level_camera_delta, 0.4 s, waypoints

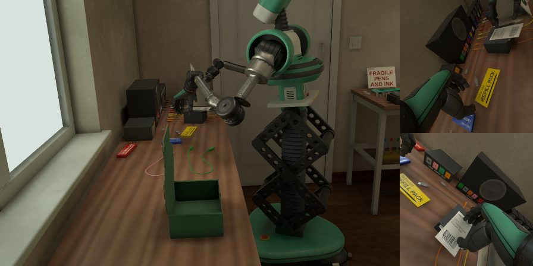R -16 482 2202, 0 100 -2, -100 0 0, 44, tips 15 17 124, 21 76 125, 4 76 125, -13 77 122, -28 78 109. L -92 482 1911, 1 100 1, 65 1 -76, 44, tips 15 -17 124, 21 -76 125, 4 -76 125, -12 -77 122, -28 -79 110. Base. Camera 1371, -1 30 96, 100 5 0

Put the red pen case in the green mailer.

R478518435500508500528t500484500i500516500m500516500r500516500l501512499 L433516459497477501527t500515500i500485500m500485500r500485500l501487498 B500500500
